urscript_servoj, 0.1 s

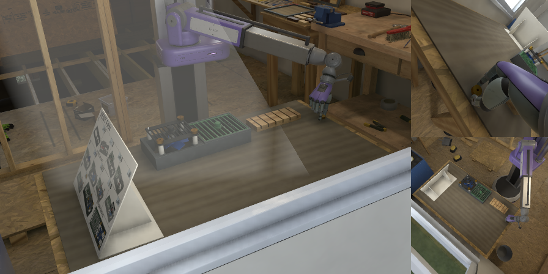R joints -44 79 285 -36 -86 103, 670 439 25, 0 0 -100, 57 -82 -1, 8, tips 15 29 122, 15 69 123, 7 36 87, -8 32 78, -18 32 70. Torso joints 691. Base. Camera 2174 -436 870, -85 20 -48, 27 96 -7
servoj([-0.7616, 1.3822, 0.285, -0.6324, -1.5078, 1.8059])
rq_move(233)
set_thumb([0.015, 0.029, 0.122])
set_index([0.015, 0.069, 0.123])
set_middle([0.007, 0.036, 0.087])
set_ring([-0.008, 0.032, 0.078])
set_little([-0.018, 0.032, 0.070])
set_torso([0.691])
set_base([0.000, 0.000, 0.0000])

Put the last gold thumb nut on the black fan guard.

rq_move(243)
set_thumb([0.015, 0.032, 0.122])
set_index([0.015, 0.066, 0.123])
set_ring([-0.008, 0.031, 0.077])
set_little([-0.018, 0.032, 0.071])
set_base([0.000, 0.000, 0.0002])
